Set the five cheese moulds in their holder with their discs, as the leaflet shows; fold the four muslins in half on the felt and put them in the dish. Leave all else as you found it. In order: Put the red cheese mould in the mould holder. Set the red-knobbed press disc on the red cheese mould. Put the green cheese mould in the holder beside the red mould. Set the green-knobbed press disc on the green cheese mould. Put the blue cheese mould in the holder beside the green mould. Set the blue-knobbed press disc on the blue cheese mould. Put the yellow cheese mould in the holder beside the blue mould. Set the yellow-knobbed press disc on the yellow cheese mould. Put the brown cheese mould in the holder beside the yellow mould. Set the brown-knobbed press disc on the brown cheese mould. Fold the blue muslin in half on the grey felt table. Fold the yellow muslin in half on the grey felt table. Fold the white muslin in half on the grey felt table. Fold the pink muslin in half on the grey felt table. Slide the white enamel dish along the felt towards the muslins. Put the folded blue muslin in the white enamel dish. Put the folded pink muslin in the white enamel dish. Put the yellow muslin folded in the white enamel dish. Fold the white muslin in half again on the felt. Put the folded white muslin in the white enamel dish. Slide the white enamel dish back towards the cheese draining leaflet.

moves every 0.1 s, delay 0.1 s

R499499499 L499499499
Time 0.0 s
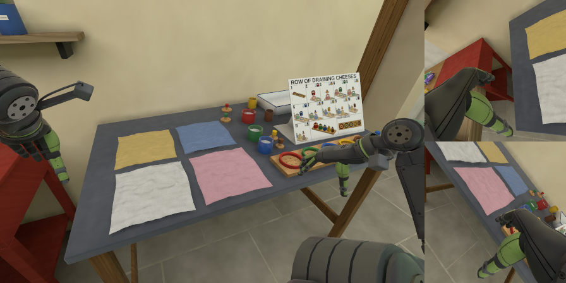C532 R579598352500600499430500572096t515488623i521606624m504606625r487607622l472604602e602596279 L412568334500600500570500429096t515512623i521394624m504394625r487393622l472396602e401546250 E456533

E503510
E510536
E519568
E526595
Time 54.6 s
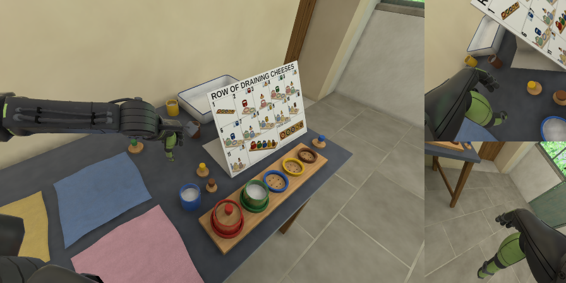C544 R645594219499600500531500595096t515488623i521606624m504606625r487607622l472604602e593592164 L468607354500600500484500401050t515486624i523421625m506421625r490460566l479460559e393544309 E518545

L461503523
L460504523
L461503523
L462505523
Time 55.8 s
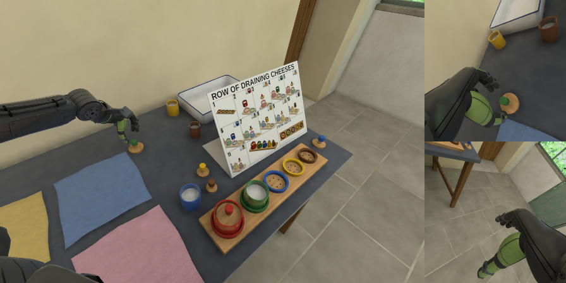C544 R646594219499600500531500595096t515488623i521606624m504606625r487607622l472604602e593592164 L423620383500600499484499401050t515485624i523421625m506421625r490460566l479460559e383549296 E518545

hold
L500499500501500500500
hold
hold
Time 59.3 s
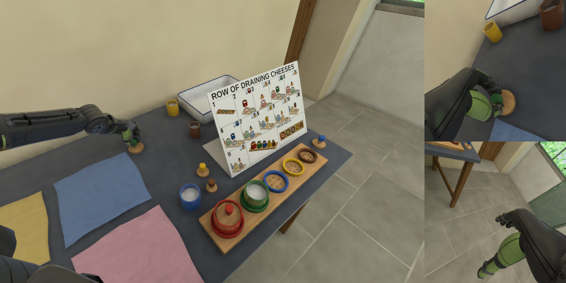C544 R646594219499600500531500595096t515488623i521606624m504606625r487607622l472604602e593592164 L423632385500600500484500401015t516468624i523439625m507438625r490460561l479460555e385551300 E518545

L501494501i499504499r500499497l500499498
L501484501
L501474499
L502467497r499499499l500499498
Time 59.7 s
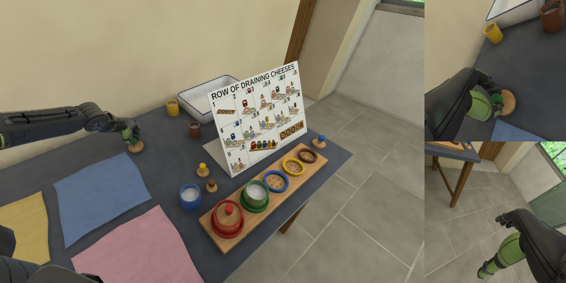C544 R646594219499600500531500595096t515488623i521606624m504606625r487607622l472604602e593592164 L423629385500600500484500401015t515468624i523438625m507438625r491459558l479459553e385551300 E518545

L510465493
L522467485
L532472478t501490498r500499499
L538478475e501494500
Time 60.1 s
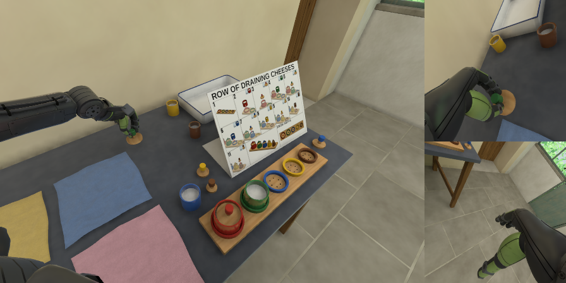C544 R646594219499600500531500595096t515488623i521606624m504606625r487607622l472604602e593592164 L428615381501600501484501401015t515468624i523438625m507438625r490458557l478458551e382549296 E518545

L540485475e504492505
L539491477
L537494479499500500500
L537495480t500491497r500499500
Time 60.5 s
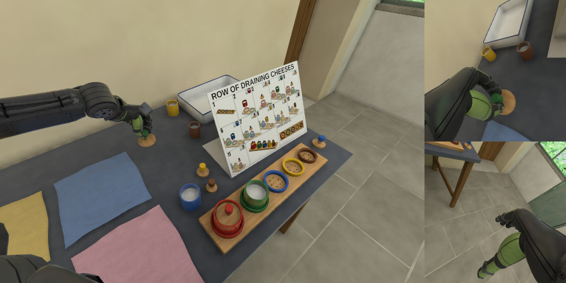C544 R645594219499600500531500595096t515488623i521606624m504606625r487607622l472604602e593592164 L444607371500600501484501401015t516468624i523438625m507438625r490458556l478458551e383546297 E518545

L538496480
L539497479t500492498i500504499m499504499
L539497479
L539497479t500491497i500505499m500505498e523490523
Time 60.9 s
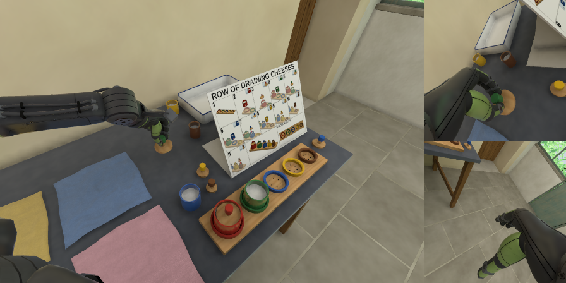C544 R645594219499600500531500595096t515488623i521606624m504606625r487607622l472604602e593592164 L461606362500600500484500401015t516468624i523438625m506438625r490457556l478458551e389544304 E518545

L540497479e528489525
L540497480e530491525
L540498479e534493525
L541498479e538493525
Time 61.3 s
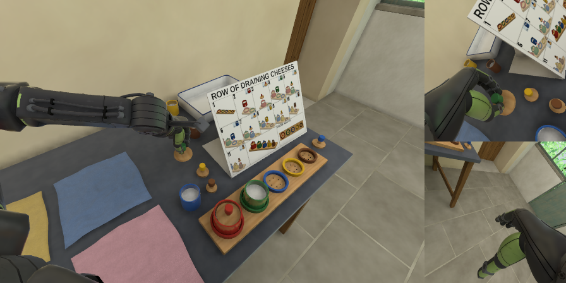C544 R645594219499600500531500595096t515488623i521606624m504606625r487607622l472604602e593592164 L478604353500600500484500401015t516468624i524439625m507438625r490457556l478458551e400541315 E518545

L541498479e543494524
L540499479e544494521
L540499480e546495518
L540499480e547498516
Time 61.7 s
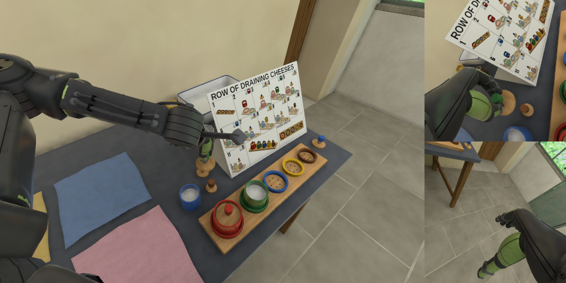C544 R645594219499600500531500595096t515488623i521606624m504606625r487607622l472604602e593592164 L496604343500600500484500401015t516468624i524439625m507438625r490457556l478458551e418538325 E518545

L539499480e549498512
L539501481e549499509
L539503482e549502506
L539505482e550504503
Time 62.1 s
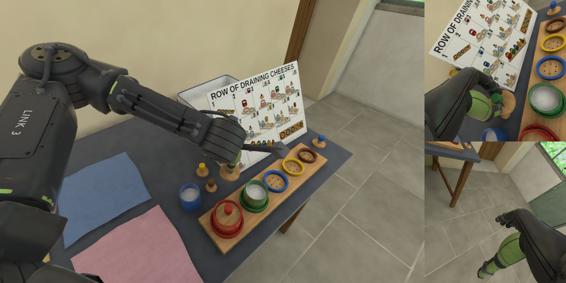C544 R645594219499600500531500595096t515488623i521606624m504606625r487607622l472604602e593592164 L514604335500600500484500401015t516468624i524439625m507438625r490457556l478458551e438537331 E518545

L534507485
L527506488
L516504493
L506501497
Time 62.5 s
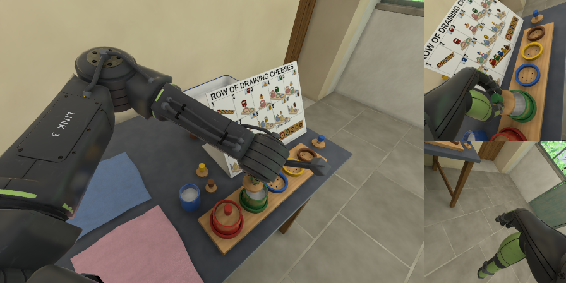C544 R645594219499600500531500595096t515488623i521606624m504606625r487607622l472604602e592592164 L529607328500600500484500401015t516468624i524439625m507438625r490457556l478458551e456539331 E518545

hold
hold
hold
hold
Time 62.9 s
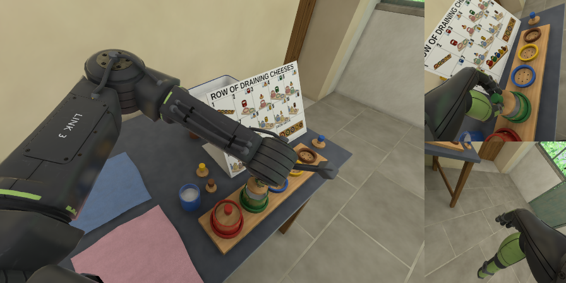C544 R645594219499600500531500595096t515488623i521606624m504606625r487607622l472604602e592592164 L531607327501600500484500401015t516468624i524439625m507438625r490457556l478458551e458540331 E518545

L499502500
L499504500
L499506500
L499506500
L499507500t500490498i498505499m499506498
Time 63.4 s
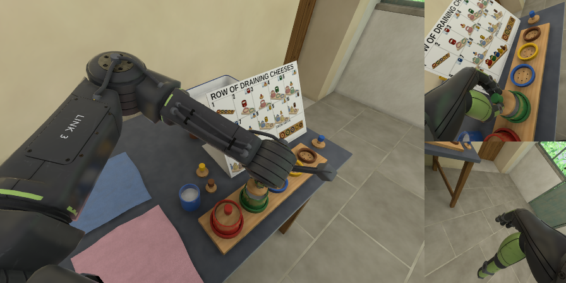C544 R645594219499600500531500595096t515488623i521606624m504606625r487607622l472604602e592592164 L531609327500600500484500401015t516468624i524439625m507438625r490457556l478458551e458541331 E518545

L499508500
L499509500
L499508500t500491497m500504498
L499508500t500493498i500503499m501503499
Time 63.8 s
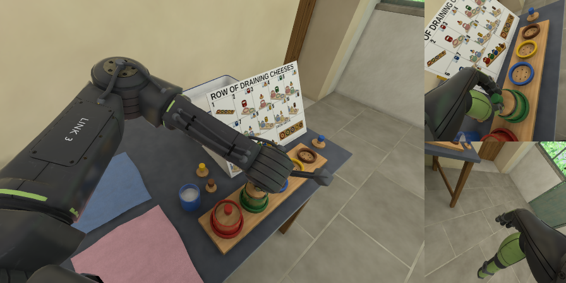C544 R645594219499600500531500595096t515488623i521606624m504606625r487607622l472604602e592592164 L531613327501600500484500401015t516468624i523439626m506439625r490457556l478458551e459543332 E518545

L499508500t500495499m501502499r500500501l500500501
L499506500t499496499i500502499r500501502l500501502e502501500
L499504500t499496499m500502499r500501503l501501503
Lt500496499i500501499
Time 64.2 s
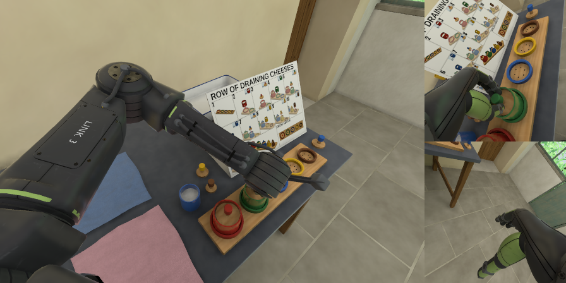C544 R645594219499600500531500595096t515488623i521606624m504606625r487607622l472604602e592592164 L531616327500600500484500401016t516469625i524439625m507438625r490457557l478459552e459545332 E518545

Lr500501502l501501502
Lt501494498i499502499m500503499
Lt501492498i499504499m500504499r500500499l500500499
Lt500493498i499503499m500503499
Lt500498500i500501500m500501500r500500499l500500499
Lt500502500i500499500m500499500r500500501l500500501
Lt500504500i500496500m500496500
Lt500505500i500494500m500495500
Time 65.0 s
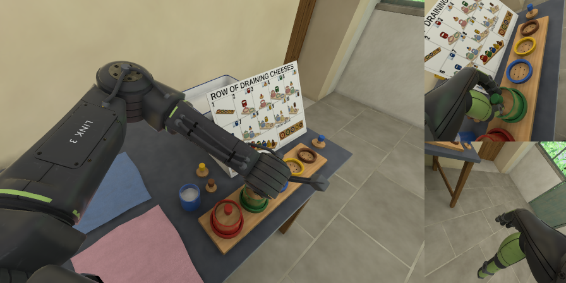C544 R645594219499600500531500595096t515488623i521606624m504606625r487607622l472604602e592592164 L531617327500600500484500401017t515470624i524438625m507437625r490458559l479460553e460545332 E518545

Lt500516500i500483500m500484500r500500502l501501502
Lt500526500i500473500m500477500l501502503
Lt500529500i500473500m500472500r499500503
Li500482500m500480500l500500502
